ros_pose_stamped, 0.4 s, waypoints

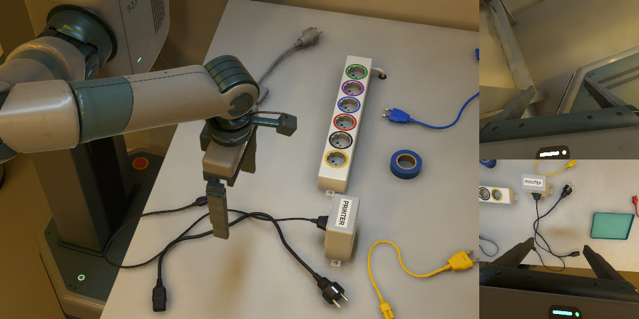R 427 -359 1022, 0 0 -100, 0 -100 0, 128. L 230 192 297, 44 -11 -89, -22 -97 1, 128. Camera 713 -1083 2074, -22 59 -77, 95 31 -3
right_pose: {position: {x: 0.4273, y: -0.3589, z: 1.0216}, orientation: {x: -1.000, y: 0.000, z: 0.001, w: 0.001}}
right_gripper: {position: 0.1280}
left_pose: {position: {x: 0.2298, y: 0.1921, z: 0.2965}, orientation: {x: 0.966, y: -0.108, z: 0.232, w: 0.032}}
left_gripper: {position: 0.1280}

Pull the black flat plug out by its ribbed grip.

right_pose: {position: {x: 0.4327, y: -0.3544, z: 1.0234}, orientation: {x: -0.998, y: 0.004, z: -0.011, w: 0.055}}
right_gripper: {position: 0.1220}
